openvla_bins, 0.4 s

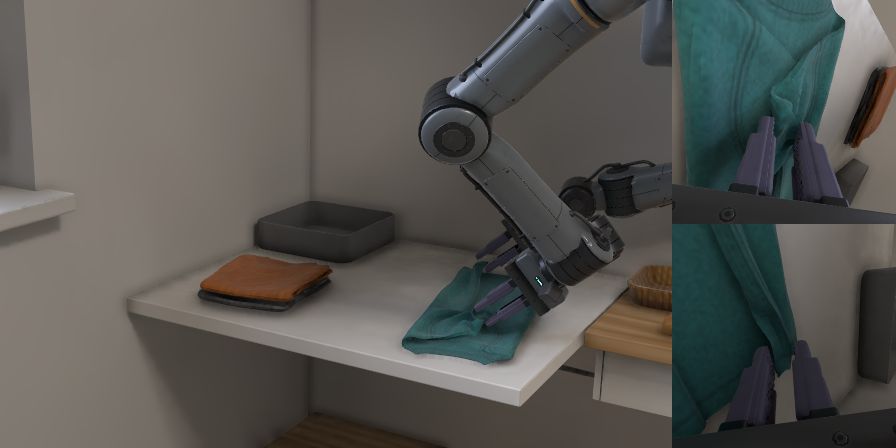R 288 67 1955, -73 54 43, -59 -81 2, 19. L 246 141 1659, -72 54 43, -59 -81 3, 19. Base. Camera 603, 1 -97 -26

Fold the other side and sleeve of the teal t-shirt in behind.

138 108 119 122 132 112 60 137 109 119 121 131 113 60 128 128 128
